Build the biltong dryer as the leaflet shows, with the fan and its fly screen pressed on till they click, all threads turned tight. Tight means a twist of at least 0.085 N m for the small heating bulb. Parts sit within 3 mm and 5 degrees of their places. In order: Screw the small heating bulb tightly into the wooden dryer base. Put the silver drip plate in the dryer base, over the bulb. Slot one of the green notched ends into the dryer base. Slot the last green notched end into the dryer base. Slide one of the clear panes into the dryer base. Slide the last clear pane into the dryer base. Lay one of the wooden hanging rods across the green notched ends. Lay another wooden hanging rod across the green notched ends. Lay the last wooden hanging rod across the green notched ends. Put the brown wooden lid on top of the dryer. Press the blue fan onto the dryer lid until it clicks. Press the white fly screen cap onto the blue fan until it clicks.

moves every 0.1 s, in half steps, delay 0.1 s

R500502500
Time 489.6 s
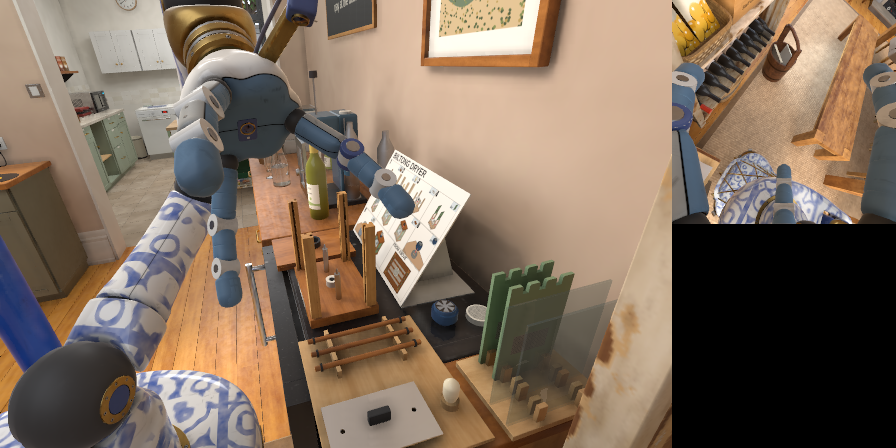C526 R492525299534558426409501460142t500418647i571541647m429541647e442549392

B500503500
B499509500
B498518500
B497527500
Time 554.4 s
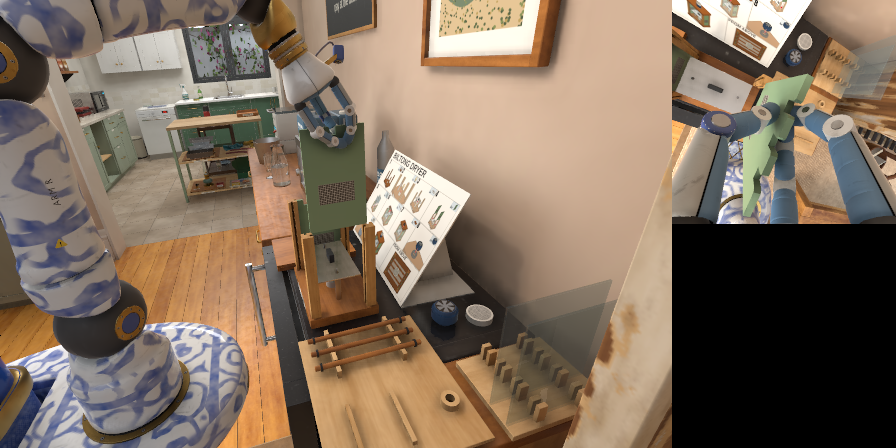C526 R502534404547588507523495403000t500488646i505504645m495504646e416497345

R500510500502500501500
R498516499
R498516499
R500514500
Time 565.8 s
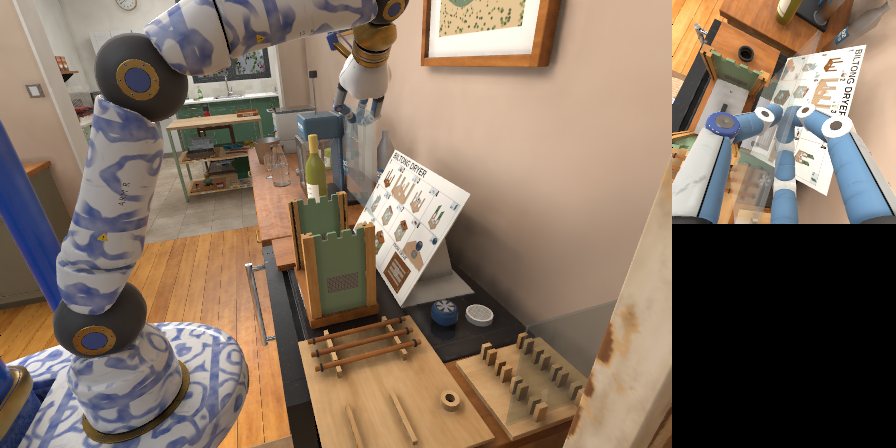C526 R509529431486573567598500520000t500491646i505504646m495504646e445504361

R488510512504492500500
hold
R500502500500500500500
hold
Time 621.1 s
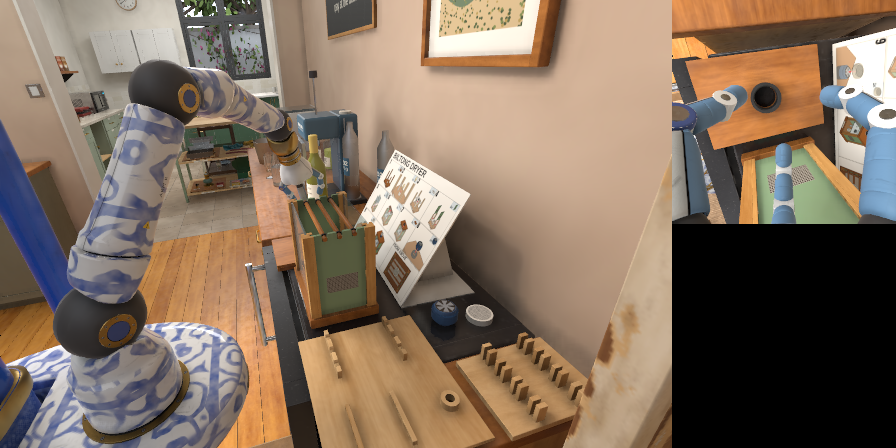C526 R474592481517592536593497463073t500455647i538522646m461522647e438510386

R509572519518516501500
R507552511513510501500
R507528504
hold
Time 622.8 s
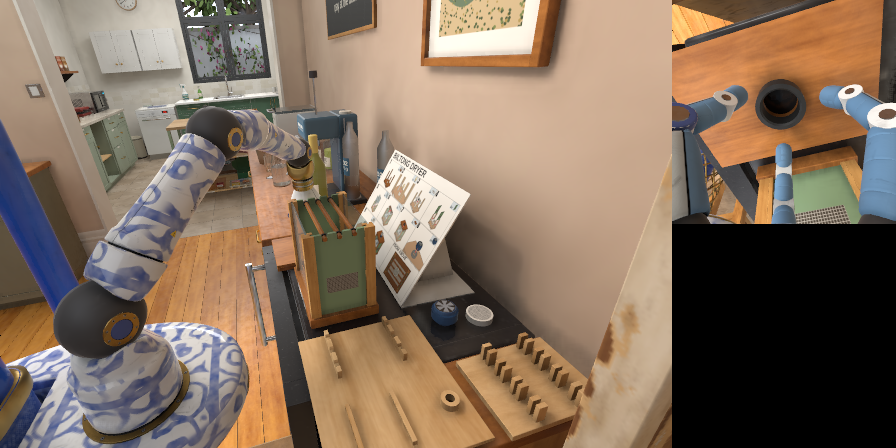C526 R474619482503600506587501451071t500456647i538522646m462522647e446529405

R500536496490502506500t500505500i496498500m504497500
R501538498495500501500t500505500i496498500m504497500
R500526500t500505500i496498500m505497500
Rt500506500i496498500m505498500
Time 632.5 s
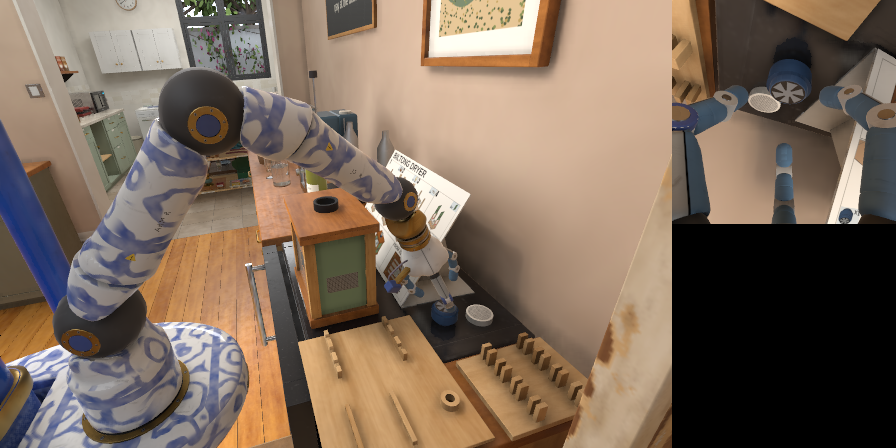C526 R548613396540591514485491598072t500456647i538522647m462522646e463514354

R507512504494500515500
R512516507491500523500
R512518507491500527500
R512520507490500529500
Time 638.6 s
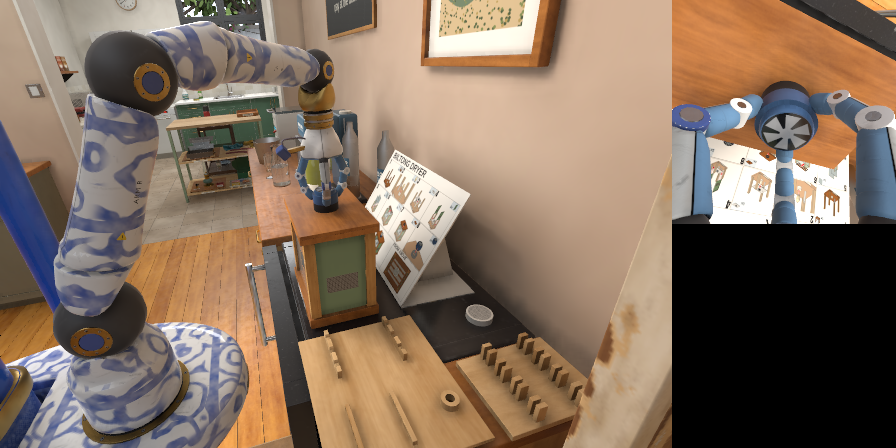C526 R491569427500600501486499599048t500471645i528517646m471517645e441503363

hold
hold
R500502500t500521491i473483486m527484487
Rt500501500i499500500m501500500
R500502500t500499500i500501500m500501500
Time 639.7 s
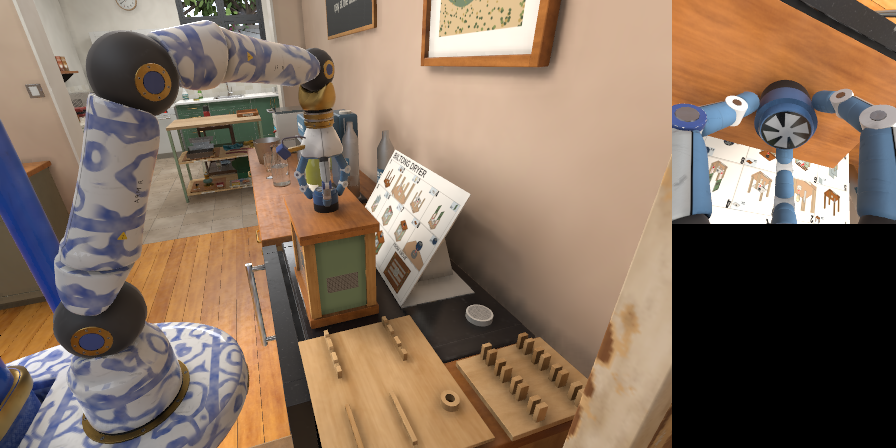C526 R491568427500600501486499599058t500464646i532520646m467520646e441503363

Rt500497501
R498498499
R498478499
R504456498502502501500t500501500i499499500m501499500
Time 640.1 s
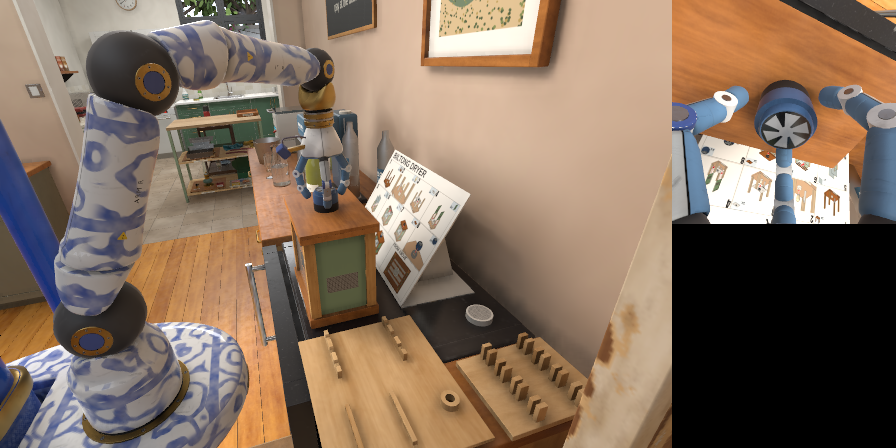C526 R491568427500600501486499599071t500456646i538522646m462522646e441503363

R516450493504504500500i499500500
R532452484508508498500
R559462470512514495500
R582478460516516493500
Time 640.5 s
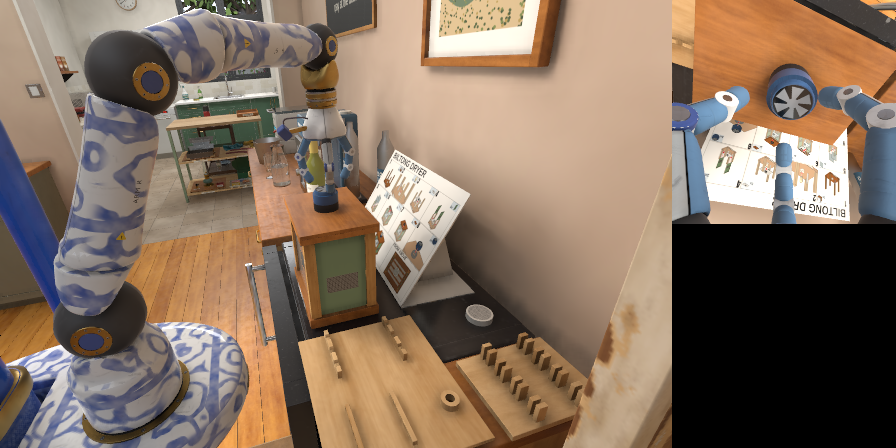C526 R494558426501600504490496599070t500457646i537522646m463521646e441503362

R592506459515514490500
R592532459512514488500t500499500i501500500m499501500
R588550461510512487500
R582562463509510489500
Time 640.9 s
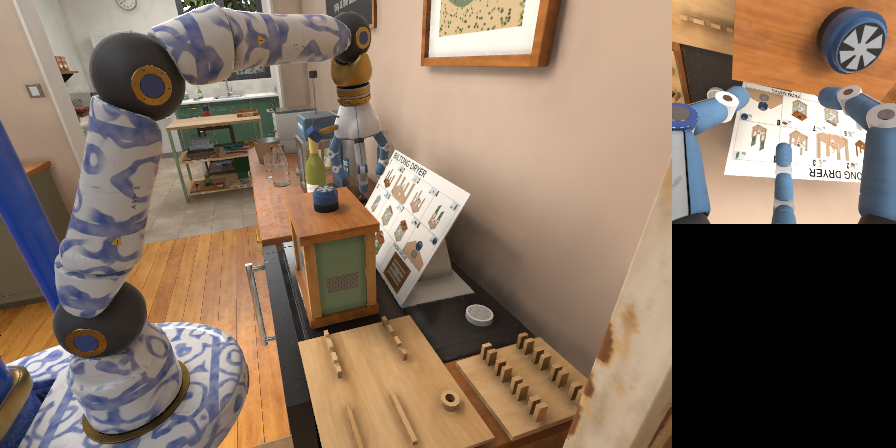C526 R513557418508599514500486599070t500457646i537522646m463521646e445504358

R580566463507508488500
R577570464505508487500t500501500i499499500m501500500
R576572466505508487500i499500500
R576574466505508487500
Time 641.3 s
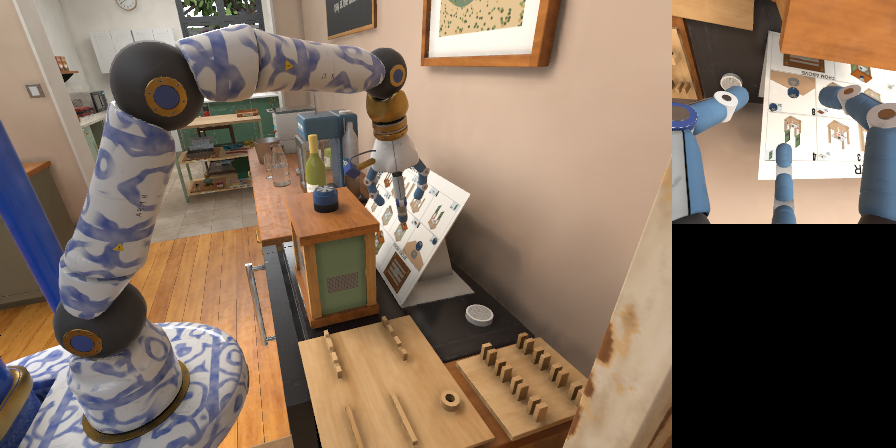C526 R529569411515597519505481598071t500456646i538522646m462522646e452507356

R574576465505506487500
R572576464504506486500
R571578465504508486500
R569580469502510485500
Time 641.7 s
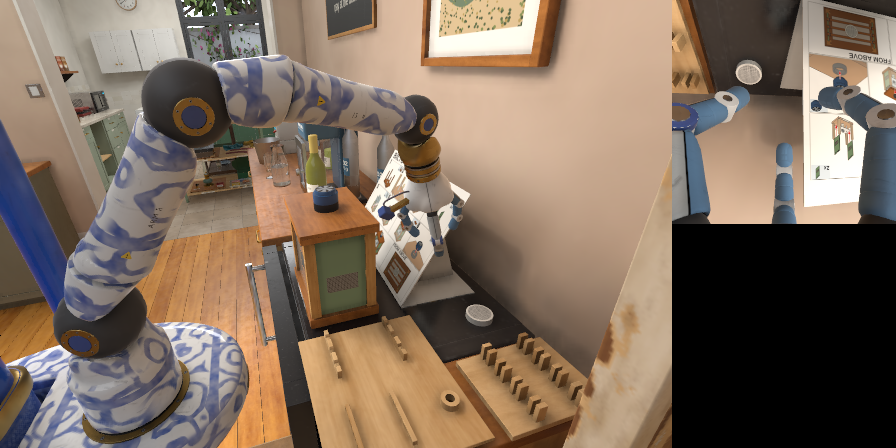C526 R548586403526594521508476597070t500457646i537522646m463522646e461512353

R569584473500510484500
R564586482500510484500
R557586498500512484500
R550580513498514483500
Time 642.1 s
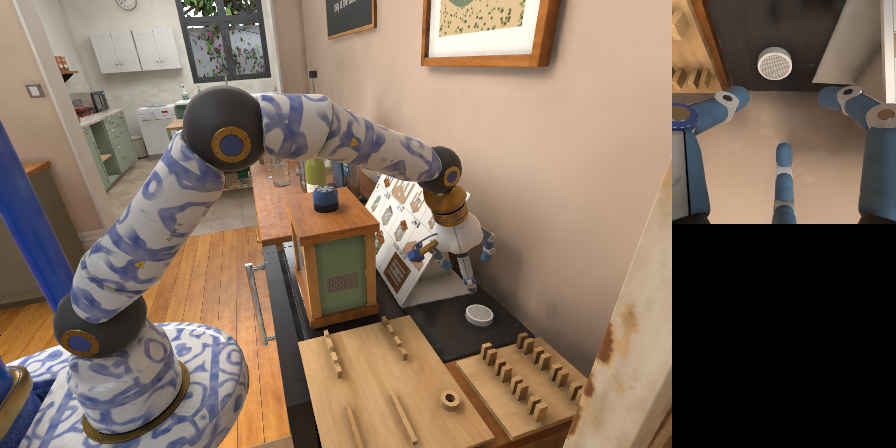C526 R563603397537591520513474596070t500457646i537522646m463522646e470520353

R536566526497512485500
R520546526499508490500
R507524516
R500508507499502497500
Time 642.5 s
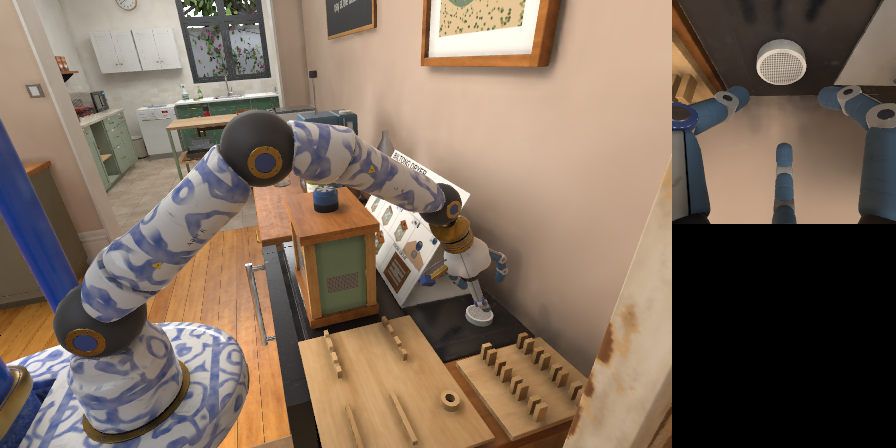C526 R572617400546587516518473595070t500457646i537522646m463522646e476527361

hold
R499502502
hold
hold
hold
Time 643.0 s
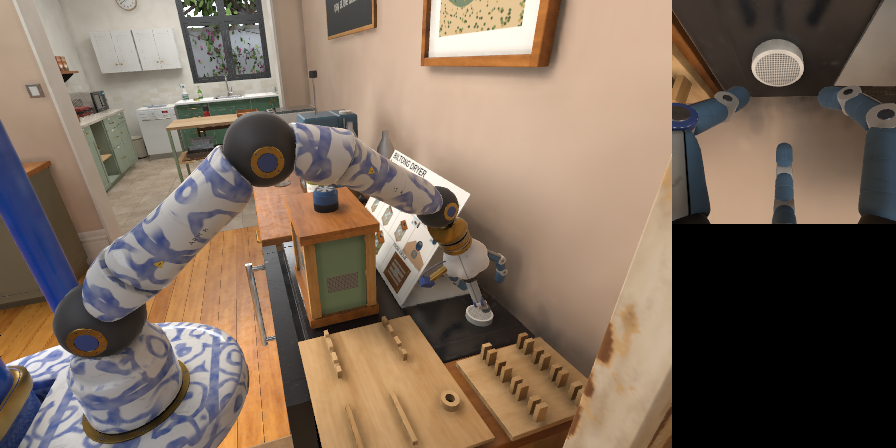C526 R572617401548587515519473594070t500457646i537522646m463522646e476528362

R500508500498500508500
R501516498494500518500
R504522498492500525500
R505524496491500532500
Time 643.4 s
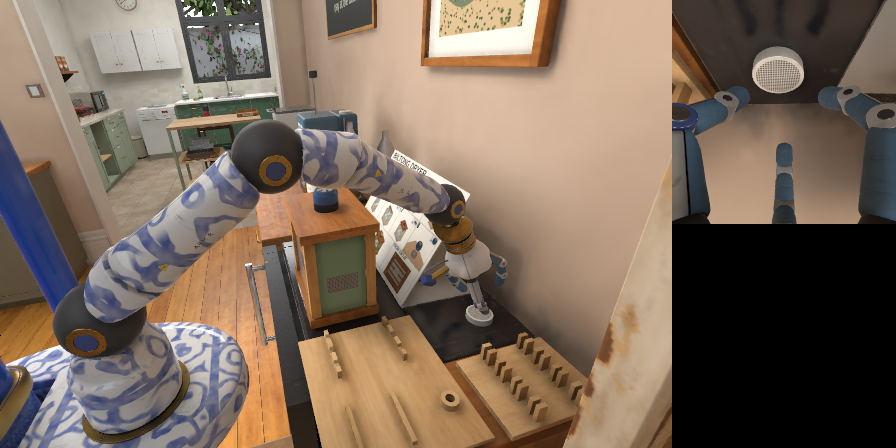C526 R572619401540591513521477595070t500457646i537522646m463522646e478530362

R504526498490500533500
R503528499491500532500
R501528498491500527500
R499530497491500523500t500503500i498498500m502499500
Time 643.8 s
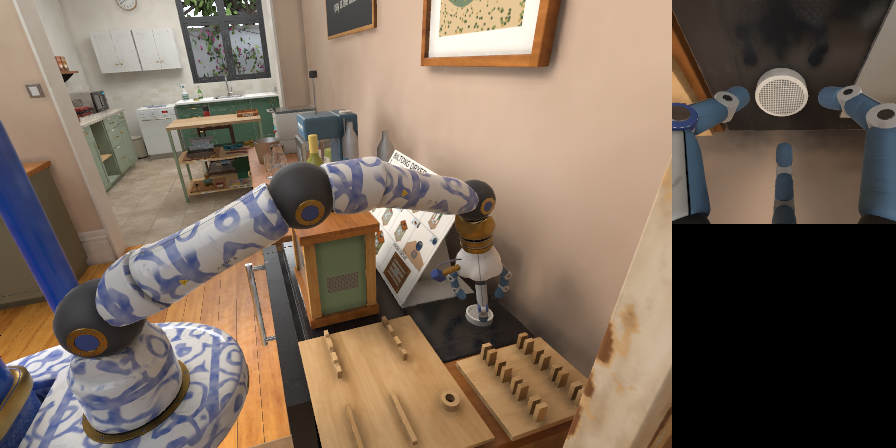C526 R572624400519598507524489596070t500457646i537522646m463522646e487546366

R499534497495500513500t500505500i496497500m504497500
R501538498t500505500
R500524500t500505500i496498500m504498500
R500510500500500500500t500505500i496498500m504498500
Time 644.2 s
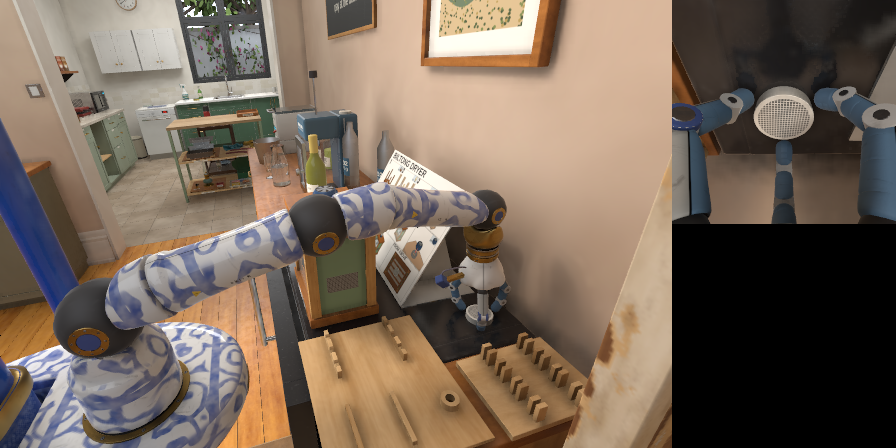C526 R572631400509600503525495597061t500462646i534519646m466519646e491559369

Rt500505500
R500508500t500505500i496497500m503498500
R494508499498500503500t500505500m503498500
R488508497499500506500t500499500i500499500m499500500
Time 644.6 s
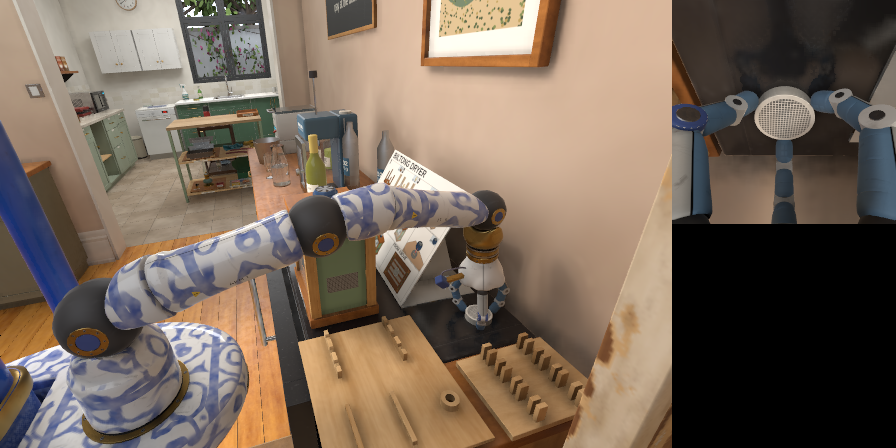C526 R571631399508600502525496597053t500466646i530518646m469518646e491560369

R486508496499500506500t500502499i498497499m504497499
R484508495499500506500t500505498i494494498m509495497
Rt500508498i490493497m513493496
R496506500501500503500t500508498m511494497
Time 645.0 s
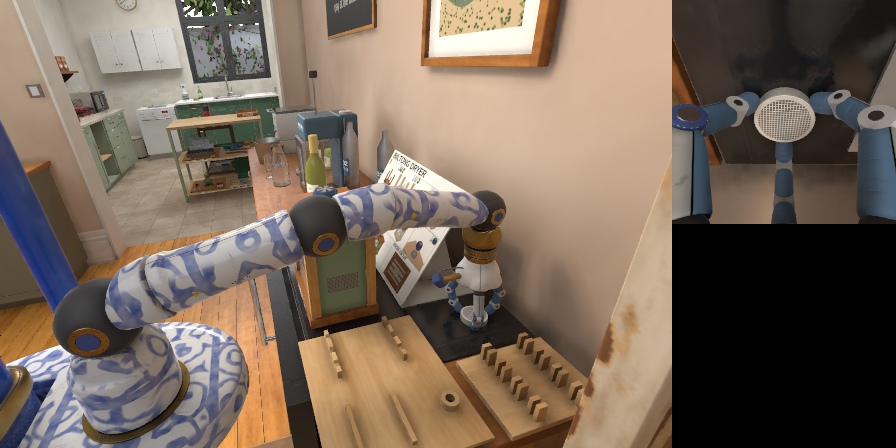C526 R569632399504600501525498597052t500467646i529518646m470517646e491560369

hold
hold
hold
Rt500518494i478487491m522486491
R500504500500500500500t500531485i463478477m538477477
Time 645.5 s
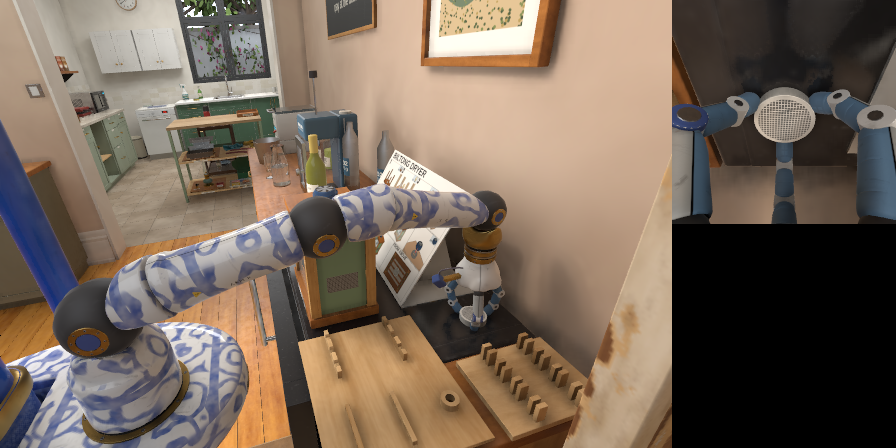C526 R568632399503600501525499597050t500467646i529517646m471517646e491560369

Rt500540477i455474465m546473464
R500502500i455474465
R500492500
R500478500m545472464
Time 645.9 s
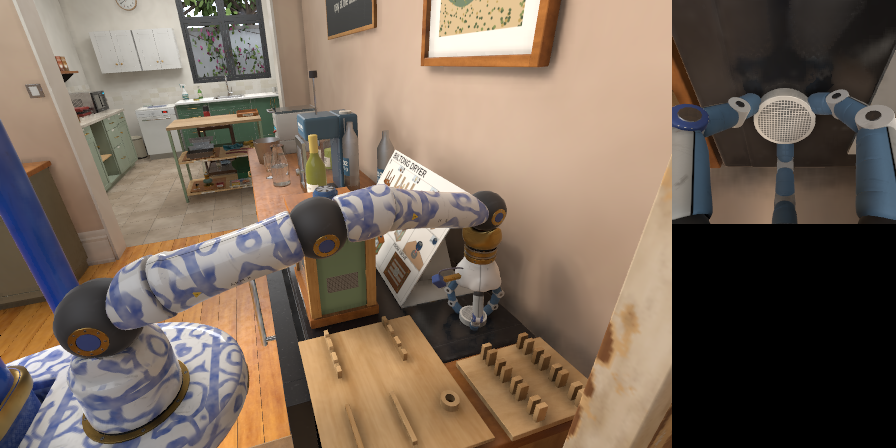C526 R568632399502600501525499597048t500469645i527516645m473518645e491561369

R498464499t500538478
R495452497
R482442492502498501500
R468434488505496503500
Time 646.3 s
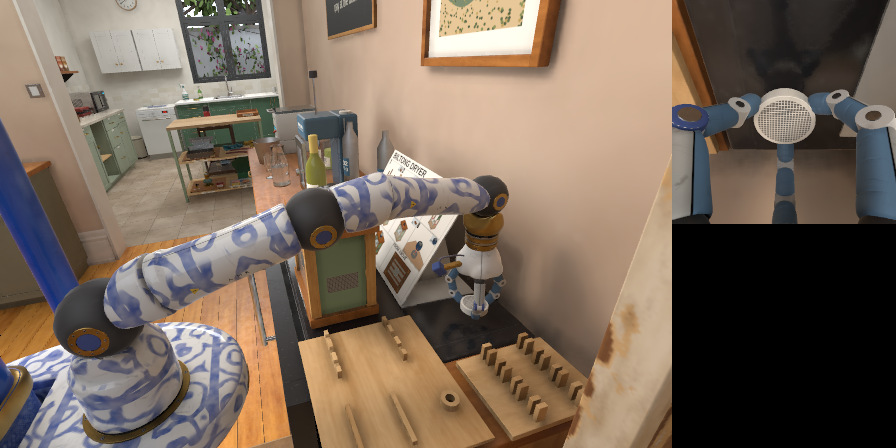C526 R568624398503600501525498597048t500469645i527516645m473518645e490557369

R455422490505496503500
R447416495505498503500m544471464
R443416506503498502500
R441418514502498504500
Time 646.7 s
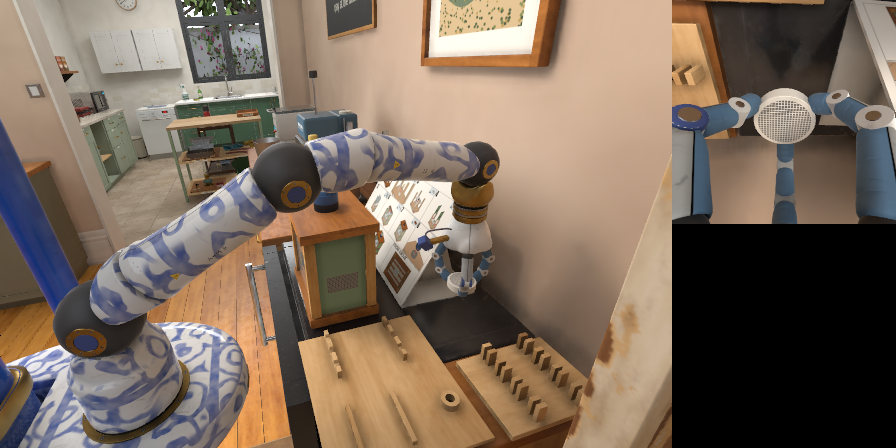C526 R559608397501600504523495597048t500469645i527516645m472518645e483538363

R439420525
R438422531501502503500
R439424533
R438424535500502504500
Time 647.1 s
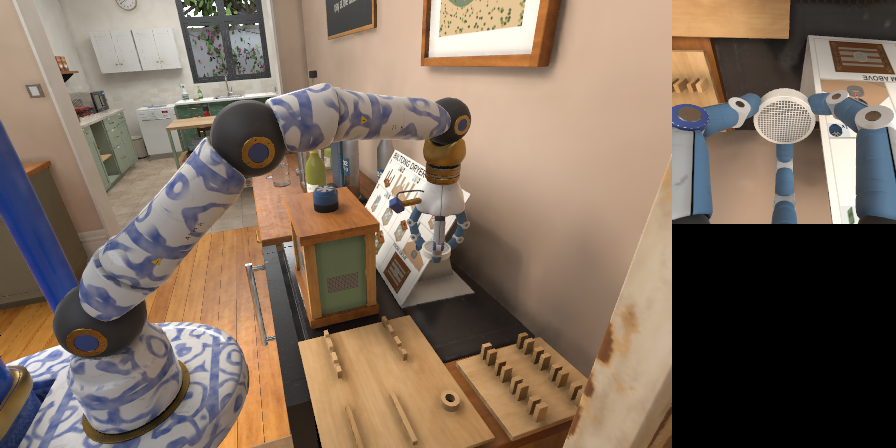C526 R544588402501600506523494597048t500469645i527516645m472517645e473524362

R438428535
R436430534499502502500
R431432534499502502500
R427436534
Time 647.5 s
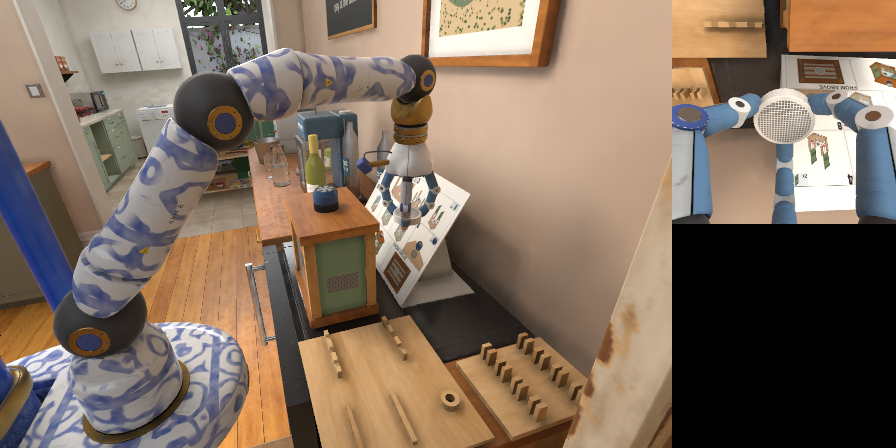C526 R530572409500600505525495597048t500469645i527517645m472517645e463515364

R421444535
R418450537499502502500
R414460540497502501500
R413472542497500498500
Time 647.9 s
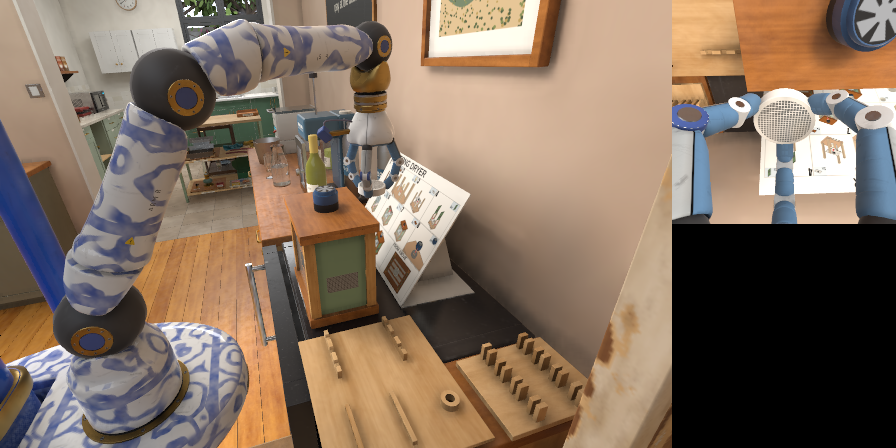C526 R513559417499600504526496597048t500469645i527517645m472517645e451508365

R413488542497498498500
R417504539498500496500
R435514531498500496500
R452516523497500498500m544470464
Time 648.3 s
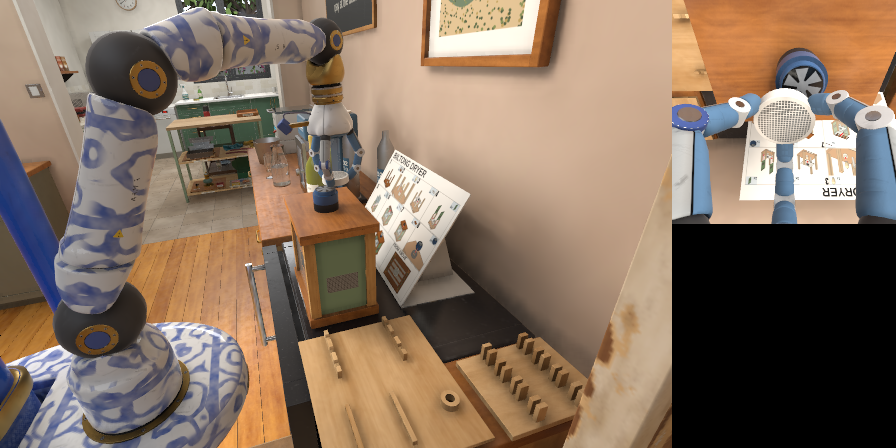C526 R497557425502600502526498597048t500469645i527517645m472517645e440503365

R475512511
R494506503500500500500
hold
hold
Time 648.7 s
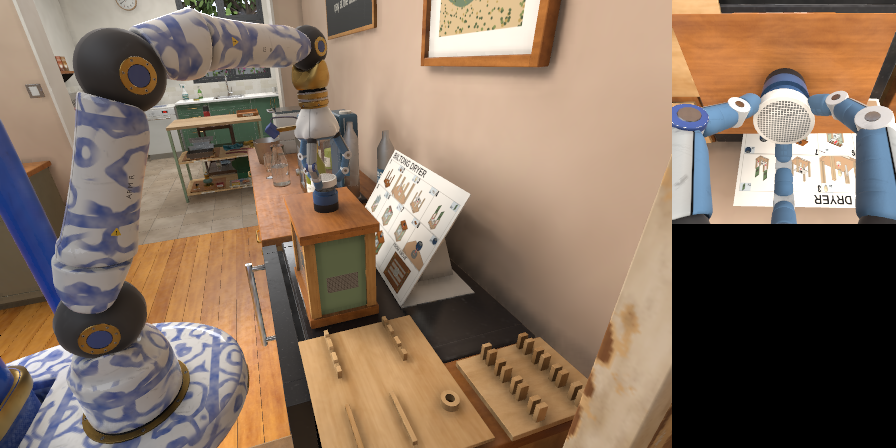C526 R490559428504600500526499597048t500469645i526517645m471516645e437502365

hold
R502516501499500502500
R502528504
R501532503
R500528500
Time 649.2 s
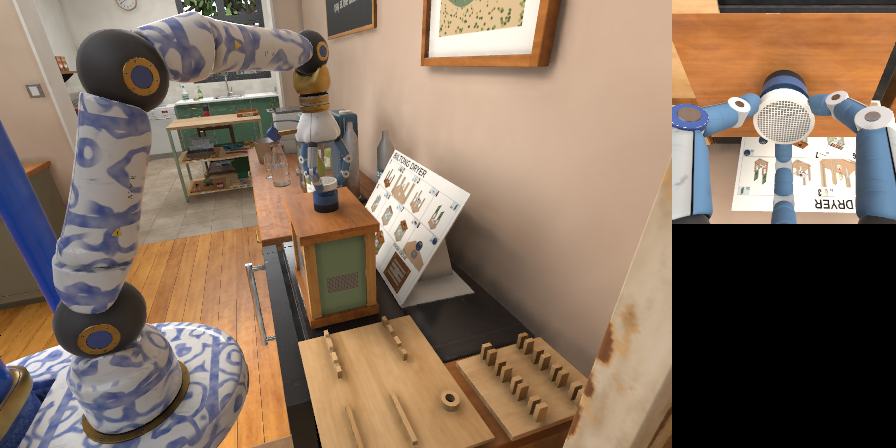C526 R490562428503600500525499597048t500469645i526517645m471516645e437502365

R500526500
R500532500
R500532500m546474465
R502532501
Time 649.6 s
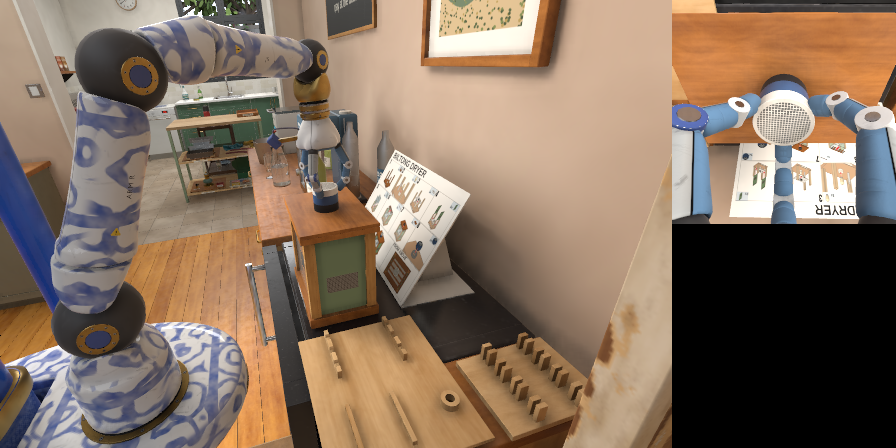C526 R490565428504600500525499597047t500469645i526517644m471516645e437502365

R502522501
R502512501
R502504501
R502496501499500502500
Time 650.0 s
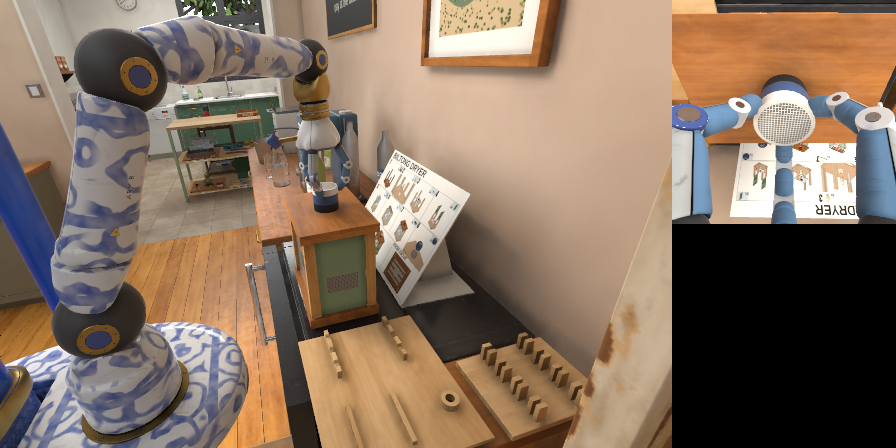C526 R490565428504600500525499597047t500470644i525518644m471517645e437502365

R502494501
R500496500
hold
hold
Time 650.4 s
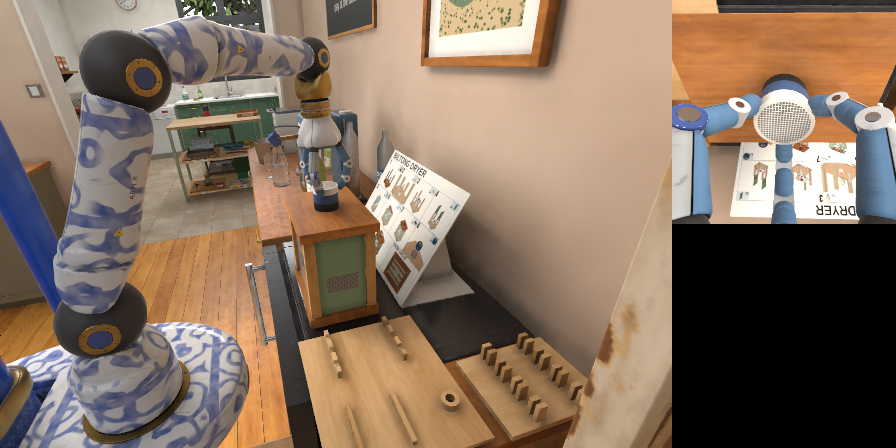C526 R491564428503600499526500597047t500469644i526517645m471517645e438503366

R500502500t500530486i465478477m538478477
R500506500t500511496i486491495m515491495
Rt500499500i500500501m500500501
Rt500499500i500501500m499501500
R500504500t500499500i501501500m499501500
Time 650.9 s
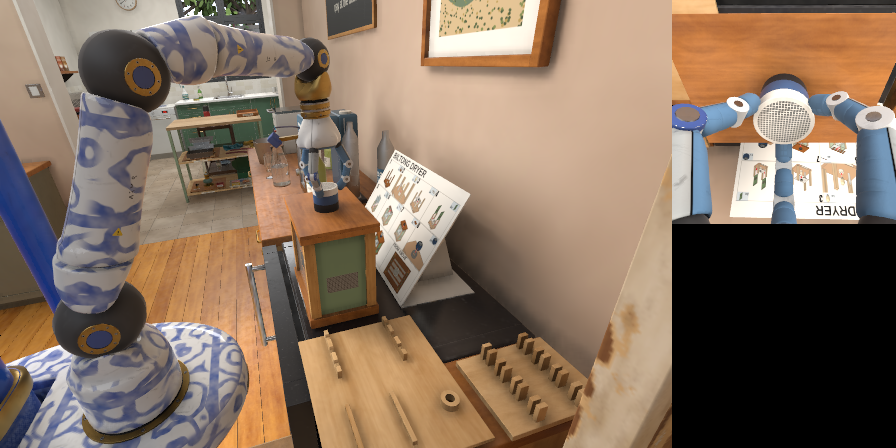C526 R490564428503600500526500597049t500468645i527518645m470517646e438502365

Rt500499499i501501499m499501499
Rt500495500i505503500m496503500
Rt500491501i509504500m494504500
Rt500493502i507502501m495503501
hold
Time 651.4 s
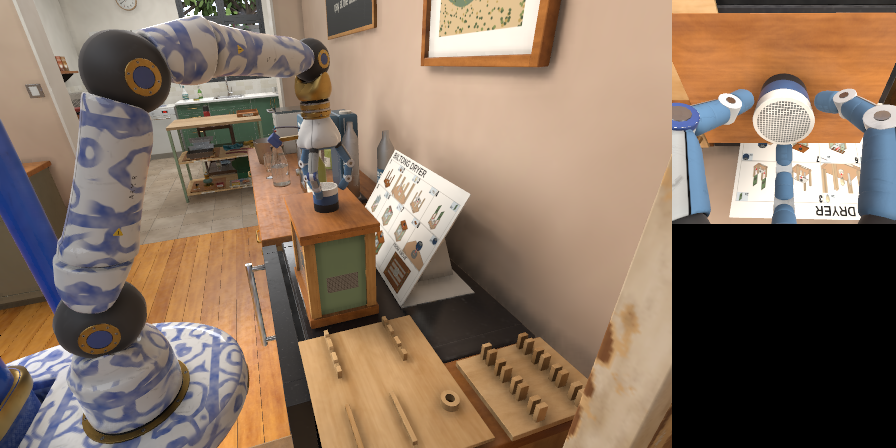C526 R490564428503600500525500597062t500461645i532521646m465520646e438502365

R500498500t500497501i504501501m497501501
R499480497t500492500i508504500m493504500
R499464495502500497500t500487500i512507500m489506500
R496464484510500492500t500483500i515508500m486508500
